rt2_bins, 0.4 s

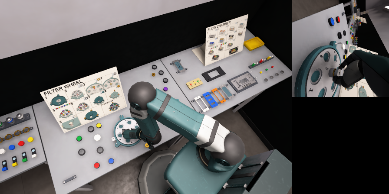R 434 129 899, 50 -30 -81, 51 86 0, 10, tips 15 29 124, 15 64 125, 7 44 73. Base. Camera 178 338 1943, 31 -37 -88, -66 -75 9

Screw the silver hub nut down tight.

0 129 128 129 150 163 95 255 129 136 124 130 121 124 128 128 126 128 128 128
